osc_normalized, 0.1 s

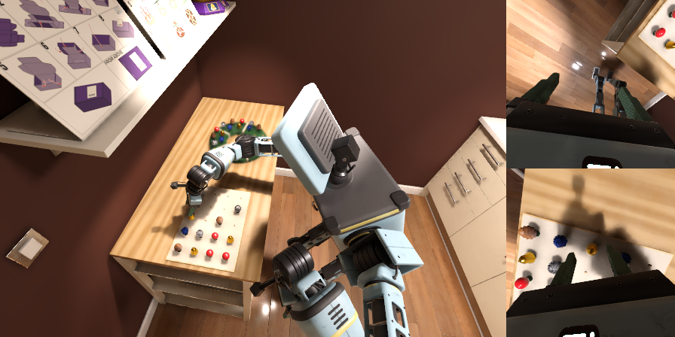R 655 -177 921, 34 4 -94, 14 -99 1, 56. L 364 279 1104, 1 0 -100, 0 -100 0, 110. Base. Camera 499 458 1837, -14 -66 -73, -98 18 3

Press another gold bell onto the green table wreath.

[0.001, 0.002, -0.007, 0.000, 0.000, 0.000, -0.02, 0.000, 0.000, 0.000, 0.000, 0.000, 0.000, -1.00, 0.000, 0.000, 0.000]
